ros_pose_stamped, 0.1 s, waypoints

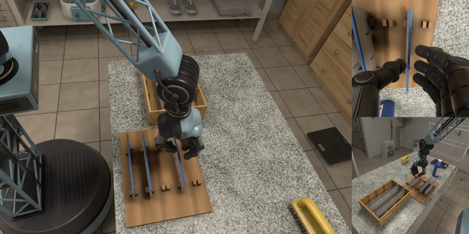R 560 -354 980, 10 -1 -100, 99 -11 10, 13, tips 0 -19 176, 30 17 178, 0 17 178, -30 17 178. Camera 385 -697 1610, 25 57 -79, 95 -30 8
pose: {position: {x: 0.5599, y: -0.3537, z: 0.9805}, orientation: {x: 0.744, y: 0.666, z: 0.033, w: 0.036}}
gripper: {position: 0.0128}
thumb: {thumb_x: 0.0000, thumb_y: -0.0190, thumb_z: 0.1756}
index: {index_x: 0.0303, index_y: 0.0167, index_z: 0.1781}
middle: {middle_x: 0.0000, middle_y: 0.0171, middle_z: 0.1779}
ring: {ring_x: -0.0303, ring_y: 0.0167, ring_z: 0.1779}

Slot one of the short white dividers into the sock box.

pose: {position: {x: 0.5604, y: -0.3534, z: 0.9672}, orientation: {x: 0.743, y: 0.667, z: 0.039, w: 0.038}}
gripper: {position: 0.0123}
thumb: {thumb_x: 0.0000, thumb_y: -0.0191, thumb_z: 0.1757}
index: {index_x: 0.0303, index_y: 0.0162, index_z: 0.1773}
middle: {middle_x: 0.0000, middle_y: 0.0172, middle_z: 0.1778}
ring: {ring_x: -0.0303, ring_y: 0.0165, ring_z: 0.1780}
